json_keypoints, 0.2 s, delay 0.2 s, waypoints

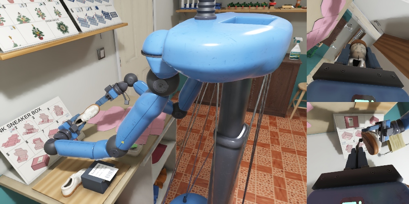R 575 107 268, 59 60 -54, -62 77 18, 9. L 623 212 200, 32 -95 4, 49 20 85, 45. Base. Camera -282 793 807, 51 -73 -46, -83 -56 -3
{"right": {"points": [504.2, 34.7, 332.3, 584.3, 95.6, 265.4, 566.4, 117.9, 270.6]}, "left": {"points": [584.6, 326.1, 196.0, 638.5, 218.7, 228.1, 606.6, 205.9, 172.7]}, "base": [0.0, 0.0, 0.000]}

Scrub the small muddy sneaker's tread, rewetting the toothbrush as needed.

{"right": {"points": [434.6, -0.6, 383.7, 515.3, 58.6, 316.8, 503.7, 74.6, 319.8]}, "left": {"points": [583.1, 325.1, 198.0, 635.0, 216.9, 225.6, 607.9, 206.0, 178.7]}, "base": [-0.4, 0.4, 0.000]}
